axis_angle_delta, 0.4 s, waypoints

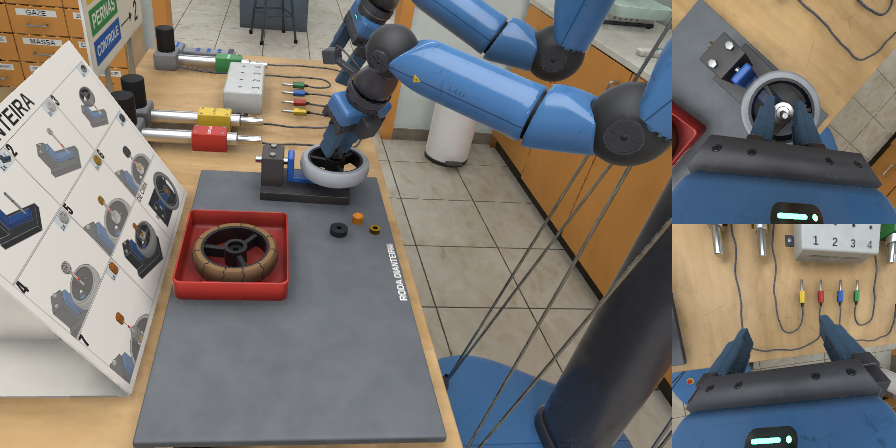R 474 -431 162, 40 -22 -89, 10 -96 28, 94. L 501 -164 107, 24 -40 -88, -86 -51 0, 27. Camera 617 652 532, -13 -80 -59, -99 9 10

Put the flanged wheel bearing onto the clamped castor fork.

right position: 0.0 0.0 0.0
left position: 0.3 -0.2 -0.2; rotation: 0.76 0.64 0.15 0.2; gripper: 0.0
